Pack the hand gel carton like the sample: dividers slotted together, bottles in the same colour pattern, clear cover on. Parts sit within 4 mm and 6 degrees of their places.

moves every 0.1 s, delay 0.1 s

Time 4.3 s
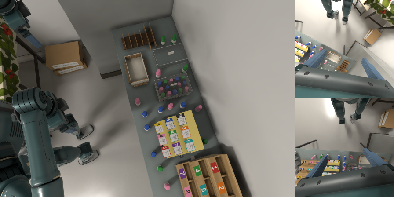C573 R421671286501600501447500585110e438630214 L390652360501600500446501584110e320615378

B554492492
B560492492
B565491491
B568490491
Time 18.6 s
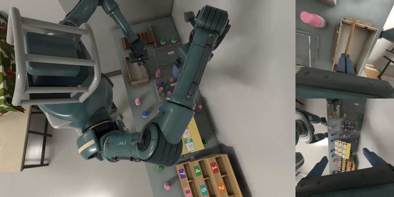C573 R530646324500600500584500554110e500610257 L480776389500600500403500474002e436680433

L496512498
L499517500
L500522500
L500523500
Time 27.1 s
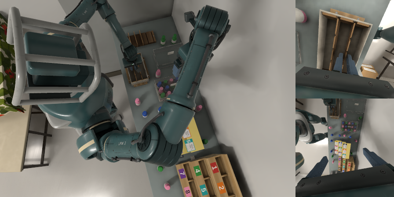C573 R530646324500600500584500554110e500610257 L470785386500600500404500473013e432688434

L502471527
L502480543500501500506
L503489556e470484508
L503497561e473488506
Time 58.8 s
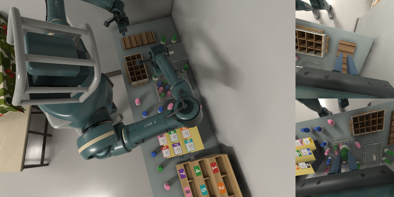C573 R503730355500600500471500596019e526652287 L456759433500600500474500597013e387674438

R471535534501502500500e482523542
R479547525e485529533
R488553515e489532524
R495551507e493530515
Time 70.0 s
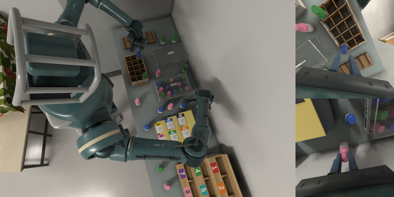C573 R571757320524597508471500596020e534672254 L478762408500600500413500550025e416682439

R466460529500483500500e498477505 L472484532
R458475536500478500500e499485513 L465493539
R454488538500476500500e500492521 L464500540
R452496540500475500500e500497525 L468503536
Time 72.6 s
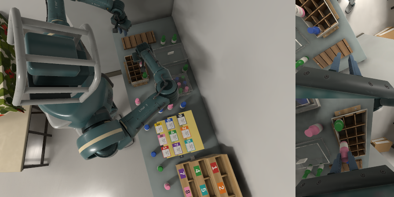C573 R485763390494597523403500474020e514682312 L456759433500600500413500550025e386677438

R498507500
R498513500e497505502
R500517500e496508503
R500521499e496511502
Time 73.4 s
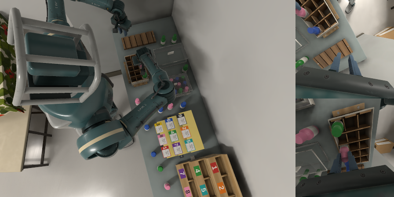C573 R485774390494597523403500474020e511688313 L456759433500600500413500550025e386677438

hold
hold
R500499500 L501500500500501500512
R500493500 L506500497501502499500
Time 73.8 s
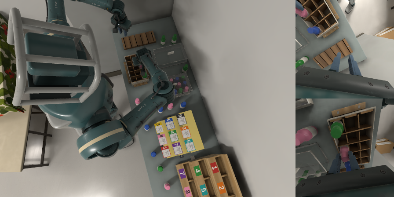C573 R485775390494597523403500474025e511689313 L456759433500600500413500550025e386677438

R501486499 L513501494501503498500
R502475498 L526501487502505497500
R504467496 L539502482503508496500e536500506
R515468486499500500500 L550503477504511495500
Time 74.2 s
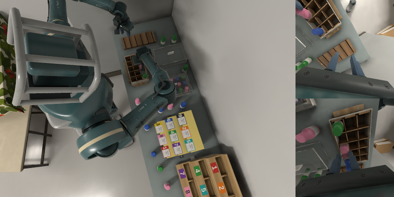C573 R485768389494597523403500474025e514683312 L463760430503600502417502555037e395678440

R526475474497500499512e521477477 L555503474505512494500
R536486463496500499500e524481469 L558503471505513494500
R542494457495499499500e524487464 L558502472505513494500
R544500454495500499500e523491461 L558502472504513493500
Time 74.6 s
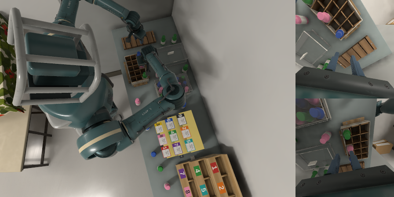C573 R495759380495598520403501474035e521676303 L483761420511599507426503567037e412679440

R545501454495500499500e520494460 L558503472504513493500
R545500455495500499500e517493459 L558503472505513493500
R545501454495500499500e514493460 L558502472505513493500
R544501454495500499500e511495462 L557502472505513494500
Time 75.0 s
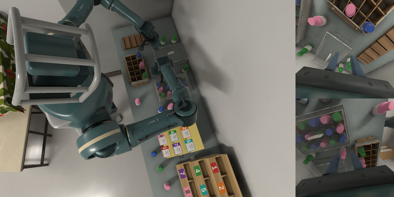C573 R513759361497599514403500474037e530673286 L507762409521597510440505580037e433682434

R544500455495500498500e508494464 L557502472505513494500
R545501455495500498500e506495466 L557504471505513493500
R544502456495500499500 L557503472504512493500
R543506457495500499500 L556504473504512493500
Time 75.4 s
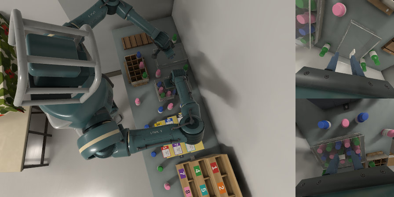C573 R531759342499600507403501474037e533671271 L531764397532594512457503590037e452686423

R538513460495500499500 L551507475504511494500
R528516472 L537510482503509496500
R516519483498500499500 L525511489502506497500
R507515493 L511511496
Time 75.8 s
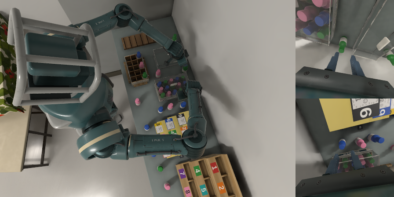C573 R547764326500600501403500474037e534673260 L552766387541591511472501596037e465690408

R502509499 L504507500
Re500499503 L500504501
hold
hold
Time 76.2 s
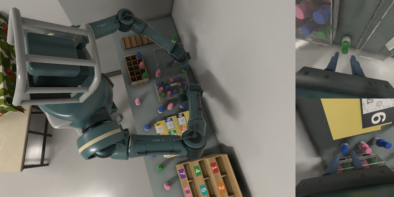C573 R549768324500600500403500474037e534675261 L555769386542590511474500597037e467692405

hold
L501504500
L501509500
L501514499
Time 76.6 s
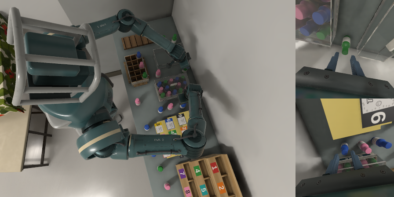C573 R549768324500600500403500474037e534675261 L555771385542590511474500597037e467693404

L501517500
L501516500
L500512500500500500463
L500507500
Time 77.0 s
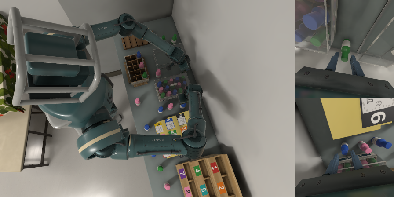C573 R549768324500600500403500474037e534675261 L556777386542590511474500597037e468696402

hold
hold
hold
hold
L500498500
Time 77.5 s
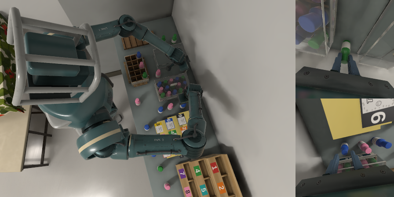C573 R549768324500600500403500474037e534675261 L555778385542590511474500597019e468697401

L500494500
L500486500
L500474500
L500462500
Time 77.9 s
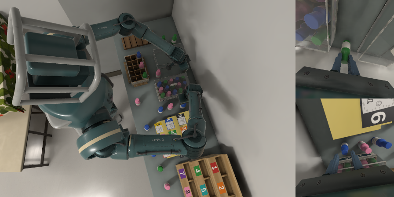C573 R549768324500600500403500474037e534675261 L555773385542590511474500597019e468694403

L500452500
L498449501
L491457501
L481470503
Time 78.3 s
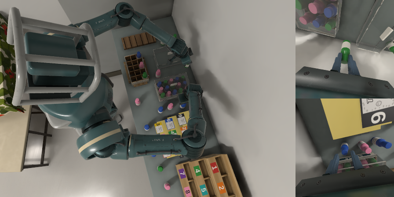C573 R549768324500600500403500474037e534675261 L555755386542590511474500596019e467685408

L466485507501500500500
R500500500 L453494510
L445499510
L441501510
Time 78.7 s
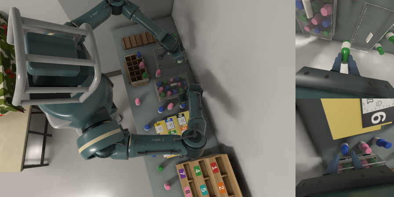C573 R549768324500600500403500474037e534675261 L540749388543590512474500596019e458679419

L440501511
L440501511
L441501511500500500500
L440502511
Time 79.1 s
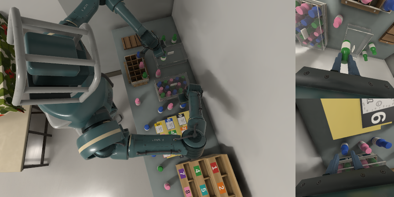C573 R549768324500600500403500474037e534675261 L515749392543590512474500597019e440677432

L440502511
L442503510
L450506509
L459512508
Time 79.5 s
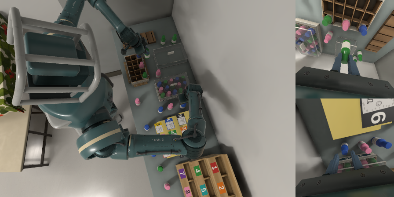C573 R549768324500600500403500474037e534675261 L491749397543590511474500596019e418677439

L476522505
L490530502
L498530500e507510499
L500525500e508508499
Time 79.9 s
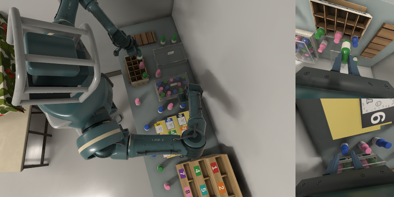C573 R549768324500600500403500474037e534675261 L482759398542590511474500597019e408681440

L500515500e506504499
L500508500e503504499
hold
hold
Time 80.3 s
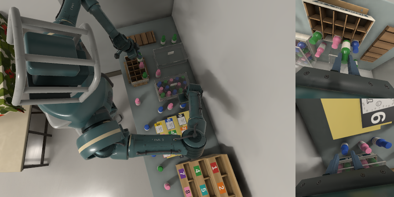C573 R549768324500600500403500474037e534675261 L482765398542590511474500597019e410683439

hold
hold
R500503500 L500503500
R501506500 L501507499
R501510500 L501513499
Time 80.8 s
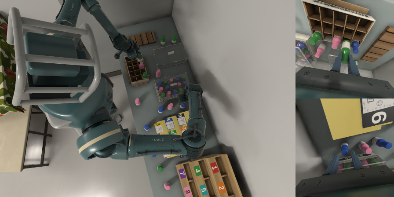C573 R549769324500600500403500474037e534675261 L482766398542590511474500597019e410684439

R500512500 L501517500
R499514500 L500519500
R500514500 L500519500
R500511500 L500515499
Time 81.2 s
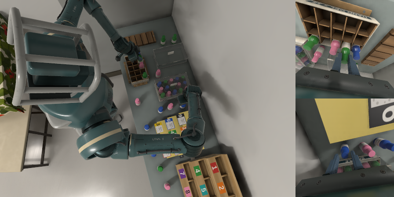C573 R549774324500600500403500474037e534679262 L482774398542590511474500597019e413688439

R500508500500500500463 L500510500500500500510
L500505500500500500506
R500501500
hold
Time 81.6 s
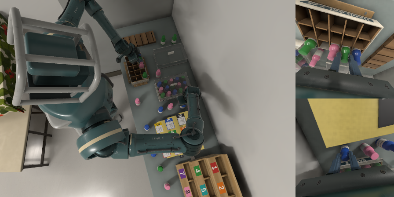C573 R549776324500600500403500474021e534681263 L482776398542590511474500597025e414689438

hold
hold
R500499500 L500498500
R500494500 L499493500
R500486500 L499486500
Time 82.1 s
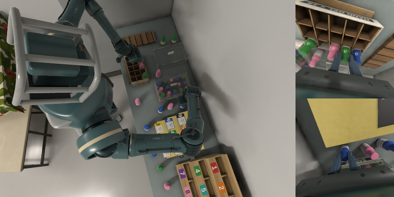C573 R549776324500600500403500474020e534681263 L482776398542590511474500597025e414689438

R500473500 L500473500
R500461500 L499463502
R500450500e500469492 L494462509500500503500
R499445501e498465490 L486468518499500507500
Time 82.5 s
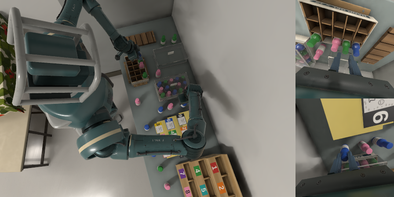C573 R549764324500600500403501474020e534671259 L481764398542590511474500597025e408682440

R496449504e498471494 L476479532497500512500e466479502
R490459509e498480500 L468490543495500516500e460483499
R479471520e498484512 L464497550495500518500e462488496
R467484530e498489524 L462502550495500518500e470495494
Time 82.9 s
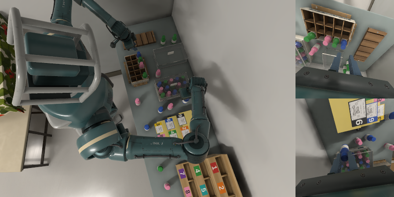C573 R547745326500600501403501474020e533663257 L473756410528596508474500596025e397676440

R460493538e498495533 L466503546495500517500e479498497
R456498540e496496540 L471505539496500514500e489499498
R456500540 L480506526497501510500
R456500541 L488506515499501506500
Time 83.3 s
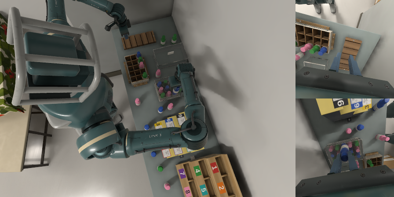C573 R532741340500600500403500474020e532660270 L459757429506600501473500596025e387675438

R456500541 L495504507500500503500
R456500540e485502546
R456500540e482501545
R456500541e479503544
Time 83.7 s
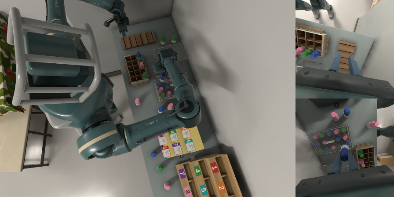C573 R511741359500600500403500474020e526660293 L456759433500600500474500597025e387675438

R455501541e475505545
R457503539
R464512532 L500500500
R474522524
